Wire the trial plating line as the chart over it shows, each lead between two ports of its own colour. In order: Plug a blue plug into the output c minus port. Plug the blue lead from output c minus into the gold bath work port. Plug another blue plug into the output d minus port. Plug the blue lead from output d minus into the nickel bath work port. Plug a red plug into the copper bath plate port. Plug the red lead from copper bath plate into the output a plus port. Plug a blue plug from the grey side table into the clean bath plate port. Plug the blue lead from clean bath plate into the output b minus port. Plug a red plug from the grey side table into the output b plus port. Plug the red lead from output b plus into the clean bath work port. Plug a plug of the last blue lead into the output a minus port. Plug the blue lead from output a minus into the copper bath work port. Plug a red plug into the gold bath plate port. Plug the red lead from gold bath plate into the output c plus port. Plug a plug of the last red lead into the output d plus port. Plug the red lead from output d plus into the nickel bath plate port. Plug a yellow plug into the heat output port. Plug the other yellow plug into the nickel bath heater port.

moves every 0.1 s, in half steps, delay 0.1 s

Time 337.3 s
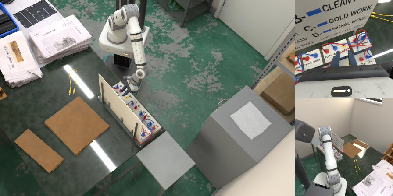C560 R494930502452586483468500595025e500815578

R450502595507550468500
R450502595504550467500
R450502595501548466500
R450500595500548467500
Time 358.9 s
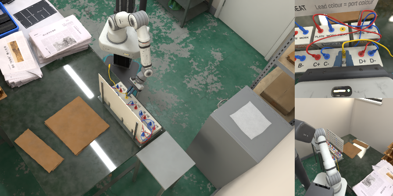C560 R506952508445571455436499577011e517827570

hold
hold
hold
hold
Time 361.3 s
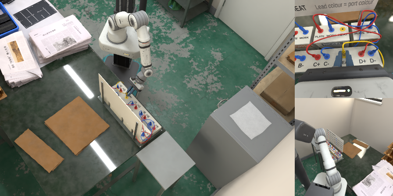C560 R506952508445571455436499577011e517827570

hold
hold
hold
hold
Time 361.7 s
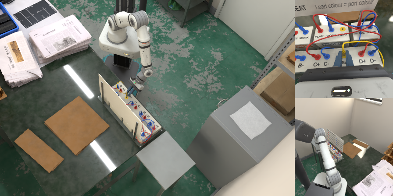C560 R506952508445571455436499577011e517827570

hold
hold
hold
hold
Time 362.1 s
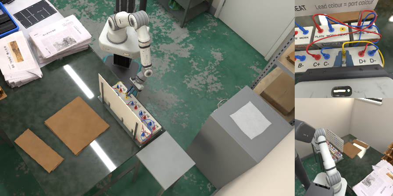C560 R506952508445571455436499577011e517827570

hold
hold
hold
hold
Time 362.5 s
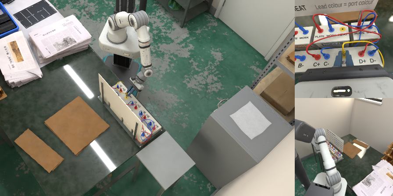C560 R506952508445571455436499577011e517827570

hold
hold
hold
R498490505
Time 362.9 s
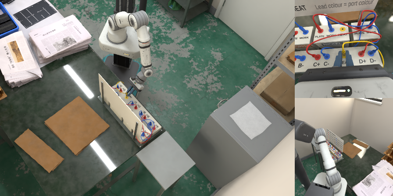C560 R506952508445571455436499577011e517827570

R495480513
R493466521500504500500
R490456529500506500500
R489448532500510500500
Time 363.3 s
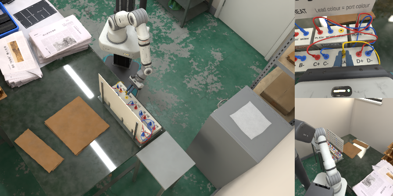C560 R505947511445571456437499578011e515822575

R488444535500512500500
R491440542500514500500
R494434552500516500500
R498426570500520500500
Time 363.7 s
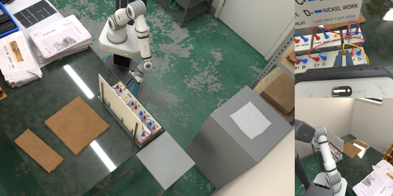C560 R503936519441571461444500583011e511813586

R503420581500522500500
R504418587501526502500
R505416584501528502500
R506418577500528500500
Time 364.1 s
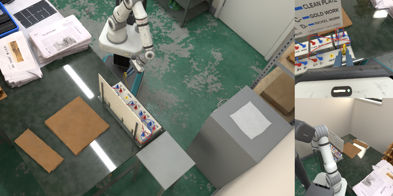C560 R503919535436571470458500591011e505805602

R507418570500528500500
R509426565501526502500
R514436557501524502500
R517442554501522502500
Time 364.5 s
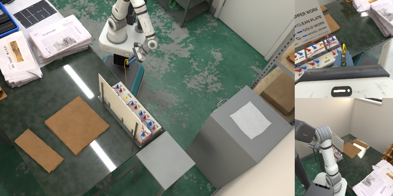C560 R505904549432571482475500597011e498800614

R516442552500522500500
R513440540500522500500
R507436528500520500500
R502432513500518500500
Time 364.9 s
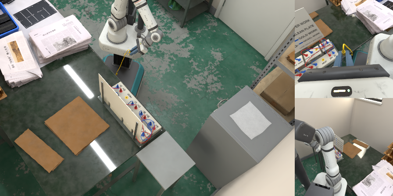C560 R507891559430571492489500599011e494799620

R492430506501518502500
R471440500501518502500
R452452497501520502500
R438462496500520500500
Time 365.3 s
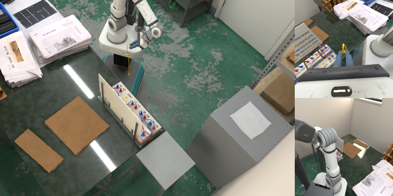C560 R504879560429571501502500600011e489798624

R437468497500522500500
R436466496500522500500
R429462495499524503500
R411468494499526503500
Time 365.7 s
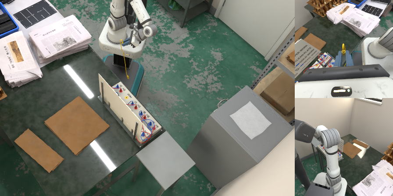C560 R491871559431571513518500598011e485798627

R393480494501526502500
R381494488500528500500
R378504486498528501500
R379510483499526503500
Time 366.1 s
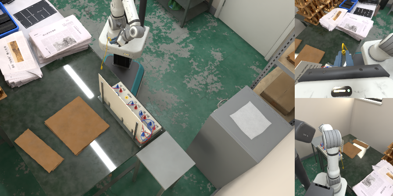C560 R469868557435571526537500593011e483798627

R380514480501524502500
R386522480501522502500
R394530482501520502500
R406532485499518503500
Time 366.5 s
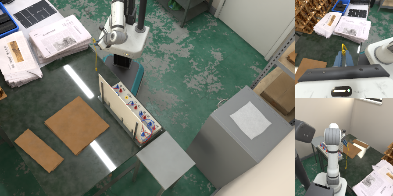C560 R445872553440571538553499585011e481798617

R420530485498514501500
R432524484498512501500
R440518482500510500500
R447520483500510500500
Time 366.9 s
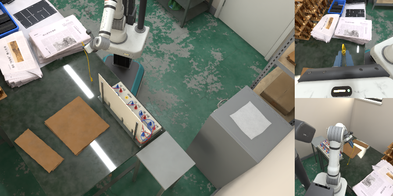C560 R429877550445571543562500579011e477800608

R455526489
R468528493501504502500
R483522497
R493514499
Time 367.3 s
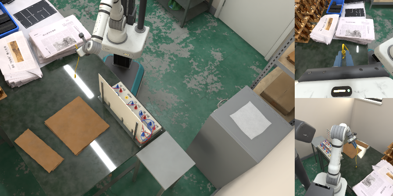C560 R420882548447571546565500576011e474802602

hold
hold
hold
hold
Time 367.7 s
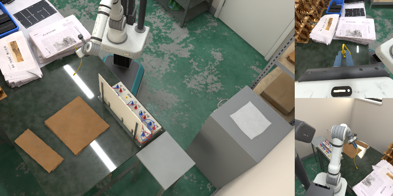C560 R420883548446571546565500576011e474802602

hold
hold
hold
hold
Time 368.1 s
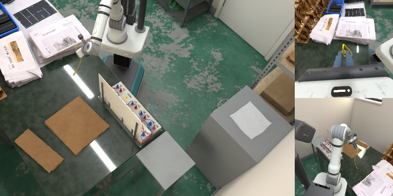C560 R420883547446571546565500576011e474802602

hold
hold
R519500489
R542502477500496500500
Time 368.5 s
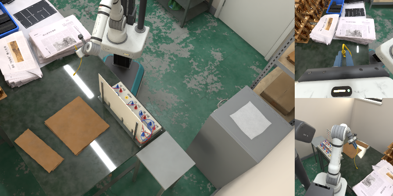C560 R420883547446571546565500576011e474802602

R572506465500486500500
R591510458500476500500
R604518454497466499500
R611526453499458498500
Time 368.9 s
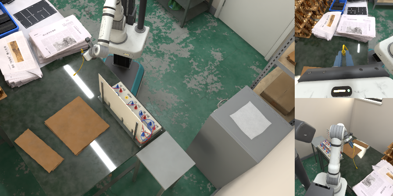C560 R436885540441570540556500583011e480802601

R612534455499454498500
R610542456500454500500
R603554457500454500500
R600564458499452498500
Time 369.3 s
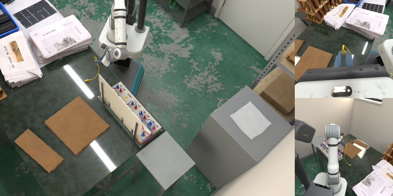C560 R458892531431570519527500596011e488803599

R598572459499452498500
R596576460499452498500
R591582458500450500500
R586588457499448498500
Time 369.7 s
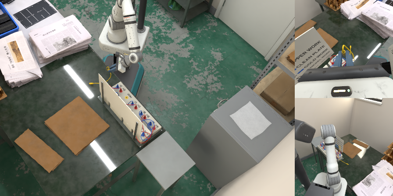C560 R478907523429570495494500600011e497807593

R581592456499448498500
R578594456499450498500
R578596454502450499500
R576598455502450499500
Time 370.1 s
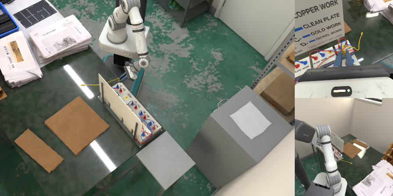C560 R495925515435570471459500591011e507813584

R561600462499458498500
R542600471499470498500
R521584483499482498500
R507560492
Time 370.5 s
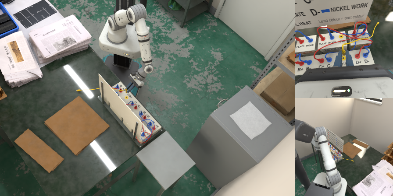C560 R506945508444570456438500578011e516824573

R500530500
hold
R500502500
hold
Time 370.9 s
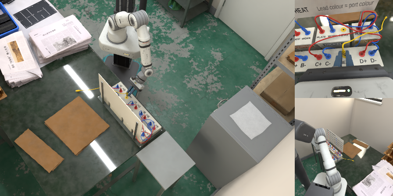C560 R506951507446570454436500577011e517826571

hold
hold
hold
hold
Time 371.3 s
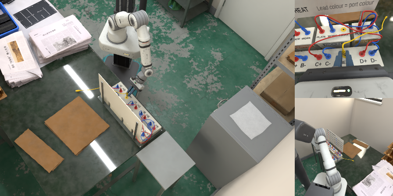C560 R506951507446570454436500577011e517826571

hold
hold
hold
hold
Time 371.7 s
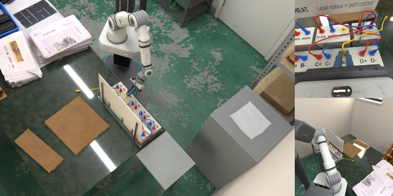C560 R506951507446570454436500577011e517826571

hold
hold
hold
hold
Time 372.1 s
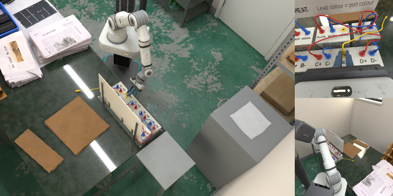C560 R506951507446570454436500577011e517826571

hold
hold
hold
hold
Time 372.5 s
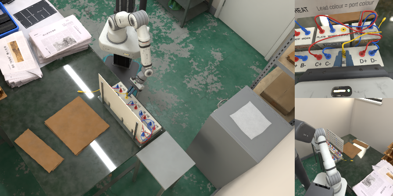C560 R506951507446570454436500577011e517826571

R498504501
R497508504
R497512504
R498514501
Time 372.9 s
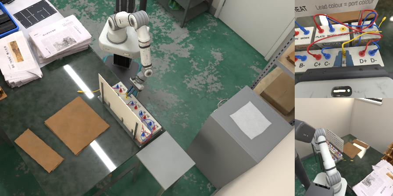C560 R506953508446570454436501577011e518827570

R498512501
R498510501
R500508500
R500510500
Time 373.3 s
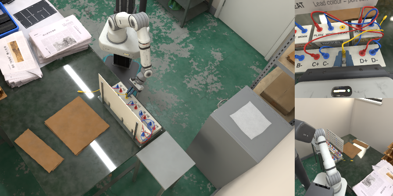C560 R506955508446570454436500577011e518829569

R500512500
R501512502
R501512502
R500512500
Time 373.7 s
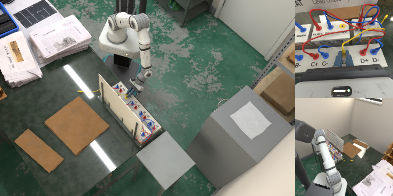C560 R506957508445570454436501577011e519830568

R500516500
R500522500
hold
hold
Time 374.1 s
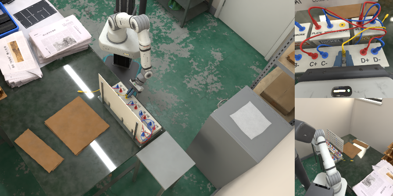C560 R506958508445569454436501577011e520832567

R501508502
R501502502
R501500502
R501498502
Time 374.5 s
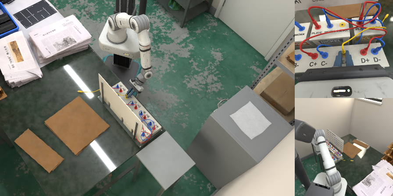C560 R506958508445570454436500577011e519831567

hold
hold
R501498502500500500514
R501496502
R508480507
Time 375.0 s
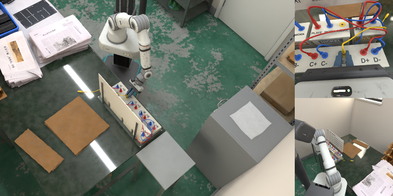C560 R506958508446570454436501577011e519831567

R515456513502500499500
R520426524505496496500
R519406535510490489500
R500414551519478480500
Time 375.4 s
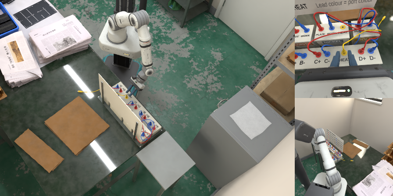C560 R509947511448572455435500576025e515820578

R477438562529470473500
R462460563534464470500
R462470558533462473500
R467478551528464480500
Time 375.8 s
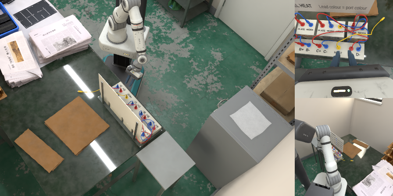C560 R504935523472588462420500560025e497805596

R472484543524468486500
R474486537523472489500
R474486537523472489500
R472484543526470490500
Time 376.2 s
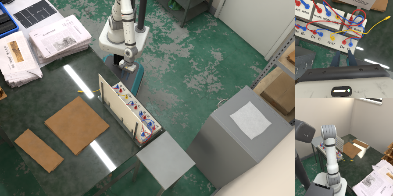C560 R498931531489596473409500541025e489802604

R469482546531466490500
R465478552536460492500
R461476561540456492500
R458474565542454495500
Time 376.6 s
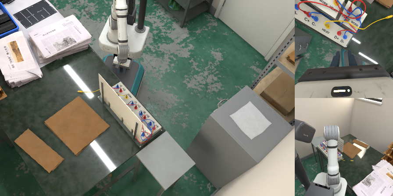C560 R491927541499600494401500517025e484800609

R455474564544454499500
R453474563544454503500
R449478560544454508500
R441484553543454510500
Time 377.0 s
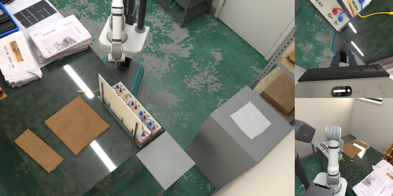C560 R482922554498597523401501485025e482800608

R432494539542454513500
R426508516542454518500
R424522494539454521503
R425536469532450520500
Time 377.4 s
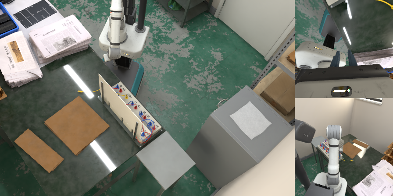C560 R468922560478586546411501455025e482804596

R426544453522446518500
R425550445512440512500
R424554439503436505500
R423556437499436503500
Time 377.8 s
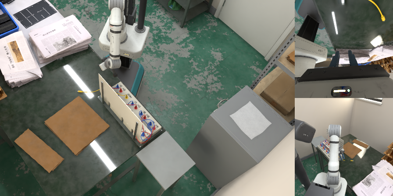C560 R454931551453577544434502425028e482811581

R424556435498436501500
R426556434498436501500
R426556434496436502500
R426556434496434502500
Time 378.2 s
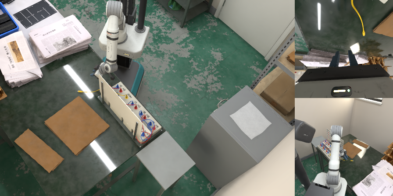C560 R438942539439577520471502404028e477817573

R427558435498436501500
R428566437498444501500
R433572439497456499500
R453566454497472499500
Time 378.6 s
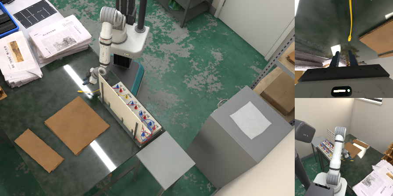C560 R423954526436577494511501401028e467825564

R476554474498486501500
R495530489498494501500
R500512496
hold
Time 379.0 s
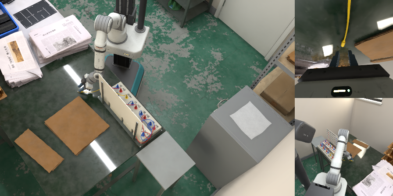C560 R418964521437577488520500402028e463831560

hold
R505514502500500500495
R506526504
R506534504499500503500
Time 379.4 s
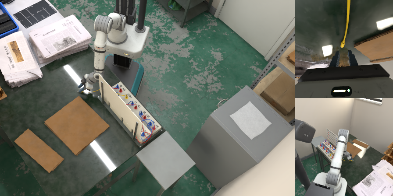C560 R419965522437577488520500402026e463833558

R505532502
R503526501
R500516500
R500508500
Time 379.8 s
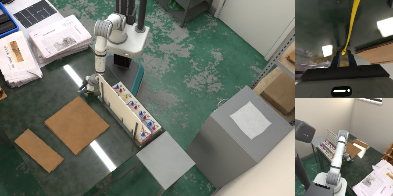C560 R419971522436576487520500402023e463837554

hold
hold
R501500502500500500477
hold
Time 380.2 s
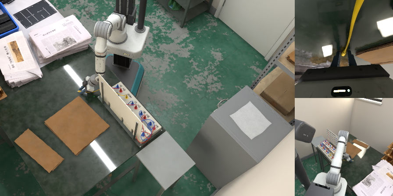C560 R419972522436576487520500402021e463837554

hold
hold
hold
R500492500
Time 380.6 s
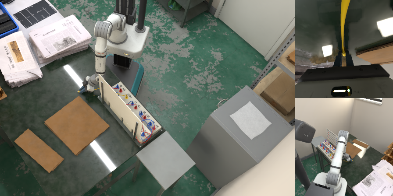C560 R420972522436576487520500402011e463837554

R500484500
R500472500
R500464500
R500466500
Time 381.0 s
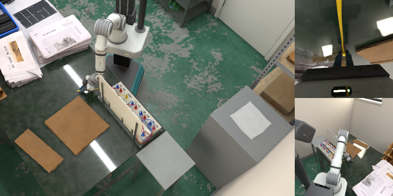C560 R420967522436576487520500402011e464833557

R500472500
R500484500
hold
hold
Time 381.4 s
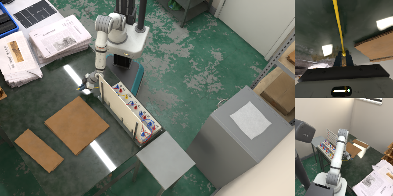C560 R420963522436576487520500402011e465830560

hold
R505484515501500497500
R513466531501504493500
R521444552504516480500
R528434562505528469500
